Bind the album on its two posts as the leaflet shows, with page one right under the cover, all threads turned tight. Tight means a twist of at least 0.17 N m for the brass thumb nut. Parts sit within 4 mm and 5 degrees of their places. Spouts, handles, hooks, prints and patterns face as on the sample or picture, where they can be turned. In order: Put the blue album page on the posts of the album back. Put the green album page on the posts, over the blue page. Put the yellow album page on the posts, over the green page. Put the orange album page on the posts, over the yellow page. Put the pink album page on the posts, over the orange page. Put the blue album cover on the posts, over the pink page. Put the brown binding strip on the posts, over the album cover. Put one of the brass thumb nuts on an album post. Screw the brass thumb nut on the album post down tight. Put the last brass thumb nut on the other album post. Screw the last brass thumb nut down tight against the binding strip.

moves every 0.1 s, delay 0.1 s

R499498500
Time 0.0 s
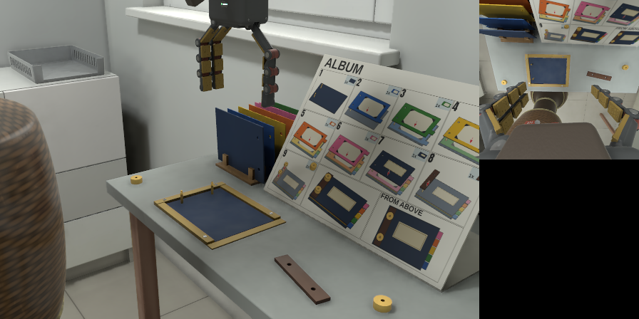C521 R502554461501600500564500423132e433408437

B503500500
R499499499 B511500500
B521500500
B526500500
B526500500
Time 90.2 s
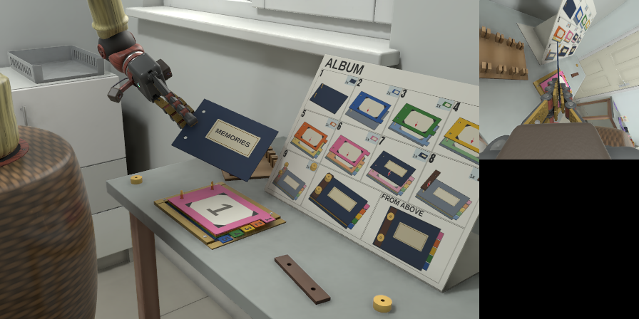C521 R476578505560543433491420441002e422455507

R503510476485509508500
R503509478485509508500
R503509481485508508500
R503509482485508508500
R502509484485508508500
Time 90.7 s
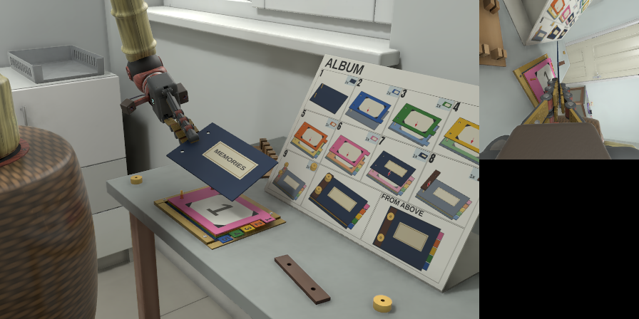C521 R478584495542530414497406466002e433468514

R502508487486508508500
R501507491487507508500
R500506493489506506500
R500505495492504504500
R500504496494503503500
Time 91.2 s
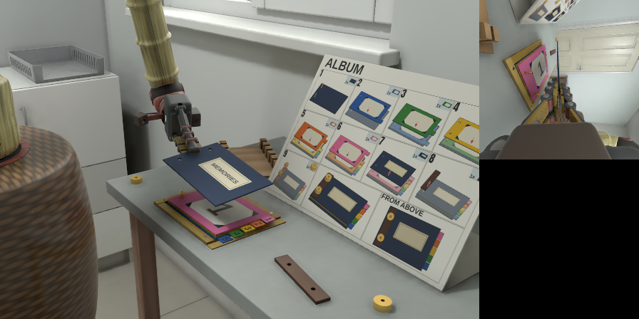C521 R479589491528515405506401487002e441482518

hold
hold
hold
hold
R501510497
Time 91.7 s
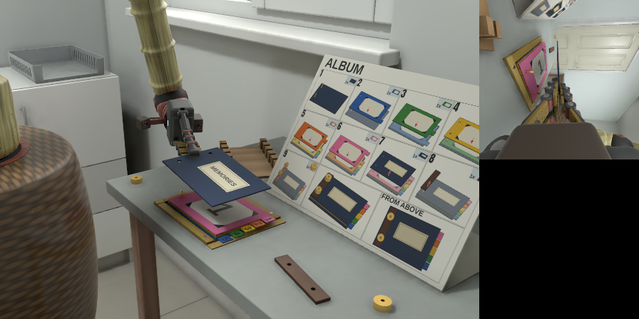C521 R479589491527513404507401489002e442484519

R502520494
R502524493
R502521494
R500517496
R500513498502500500500
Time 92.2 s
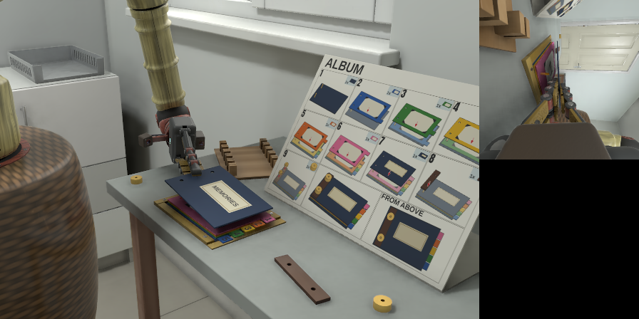C521 R480601489527512404507401489002e445494521

R499508499504500500500
R499505500506500501500
R498503501506500501500
R497501503
R498501503505500501500
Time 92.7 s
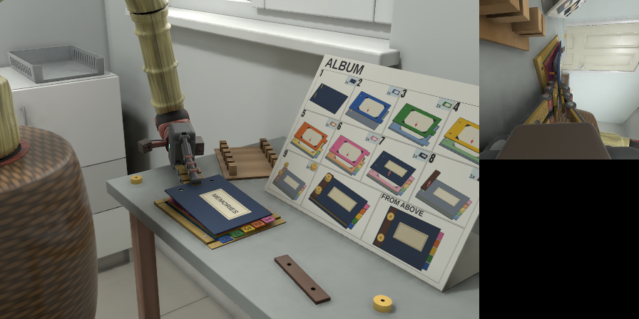C521 R479604489527516405508401485003e444494521

R498501503505500501510
R498501503504501500507
Re497500494
hold
R499499501503500501500
